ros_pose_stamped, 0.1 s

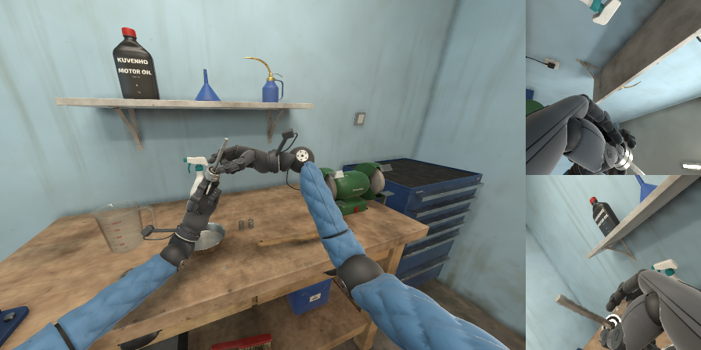R 626 -73 1197, -22 94 -24, 94 27 20, 14, tips 16 25 123, 25 67 125, 6 44 75, -13 41 67. L 641 -44 1156, -27 -33 91, -84 53 -6, 3, tips 18 -37 122, 24 -53 123, 6 -61 124, -14 -43 57. Head -20 19. Camera 177 -32 1324, 89 -32 -33, -34 -94 0
right_pose: {position: {x: 0.6265, y: -0.0725, z: 1.1971}, orientation: {x: -0.422, y: -0.664, z: -0.430, w: 0.442}}
right_gripper: {position: 0.0139}
right_thumb: {thumb_x: 0.0165, thumb_y: 0.0253, thumb_z: 0.1234}
right_index: {index_x: 0.0254, index_y: 0.0674, index_z: 0.1250}
right_middle: {middle_x: 0.0056, middle_y: 0.0440, middle_z: 0.0750}
right_ring: {ring_x: -0.0131, ring_y: 0.0405, ring_z: 0.0668}
left_pose: {position: {x: 0.6410, y: -0.0438, z: 1.1562}, orientation: {x: 0.078, y: -0.201, z: 0.477, w: 0.852}}
left_gripper: {position: 0.0034}
left_thumb: {thumb_x: 0.0177, thumb_y: -0.0375, thumb_z: 0.1224}
left_index: {index_x: 0.0241, index_y: -0.0533, index_z: 0.1227}
left_middle: {middle_x: 0.0056, middle_y: -0.0614, middle_z: 0.1242}
left_ring: {ring_x: -0.0136, ring_y: -0.0430, ring_z: 0.0566}
head: {pan: -0.349, tilt: 0.329}

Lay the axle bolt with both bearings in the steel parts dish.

right_pose: {position: {x: 0.6235, y: -0.0694, z: 1.1968}, orientation: {x: -0.434, y: -0.677, z: -0.427, w: 0.413}}
right_gripper: {position: 0.0138}
right_thumb: {thumb_x: 0.0163, thumb_y: 0.0255, thumb_z: 0.1234}
right_index: {index_x: 0.0252, index_y: 0.0675, index_z: 0.1250}
right_middle: {middle_x: 0.0056, middle_y: 0.0440, middle_z: 0.0751}
right_ring: {ring_x: -0.0132, ring_y: 0.0406, ring_z: 0.0663}
left_pose: {position: {x: 0.6410, y: -0.0439, z: 1.1565}, orientation: {x: 0.078, y: -0.201, z: 0.477, w: 0.852}}
left_gripper: {position: 0.0000}
left_thumb: {thumb_x: 0.0177, thumb_y: -0.0556, thumb_z: 0.1154}
left_index: {index_x: 0.0241, index_y: -0.0497, index_z: 0.1213}
left_middle: {middle_x: 0.0056, middle_y: -0.0456, middle_z: 0.1166}
left_ring: {ring_x: -0.0134, ring_y: -0.0423, ring_z: 0.0563}
